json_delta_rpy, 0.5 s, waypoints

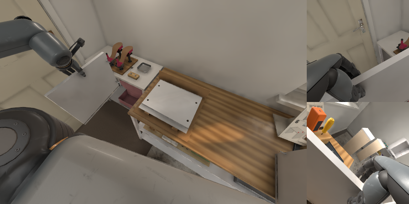R 263 -612 1024, -19 -1 -98, -20 -98 5, 45, tips 17 16 123, 26 78 125, 6 78 125, -15 78 121. L 401 499 1100, 25 -5 -97, -18 -98 0, 12, tips 16 -32 123, 25 -61 124, 6 -60 126, -14 -60 120. Base. Head 18 57. Camera 118 23 1475, 52 17 -84, 31 -95 0

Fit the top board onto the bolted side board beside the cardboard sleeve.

{"right": {"position": {"x": 25.6, "y": 14.3, "z": 51.0}, "rotation": {"roll": 0.1, "pitch": -0.1, "yaw": 0.0}, "thumb": {"thumb_x": 0.2, "thumb_y": -0.4, "thumb_z": 0.0}, "index": {"index_x": 0.1, "index_y": 0.4, "index_z": 0.0}, "middle": {"middle_x": 0.0, "middle_y": 0.1, "middle_z": -0.1}, "ring": {"ring_x": 0.1, "ring_y": 0.8, "ring_z": 0.0}}, "left": {"position": {"x": -1.7, "y": -0.8, "z": 4.1}, "rotation": {"roll": 0.2, "pitch": 0.0, "yaw": 0.0}, "grip": 0.00, "thumb": {"thumb_x": 5.6, "thumb_y": -33.3, "thumb_z": -15.1}, "index": {"index_x": -0.9, "index_y": 16.9, "index_z": -6.4}, "middle": {"middle_x": 0.0, "middle_y": 13.6, "middle_z": -6.6}, "ring": {"ring_x": -1.0, "ring_y": 1.1, "ring_z": -0.6}}, "head": {"pan": -0.1, "tilt": 0.0}}
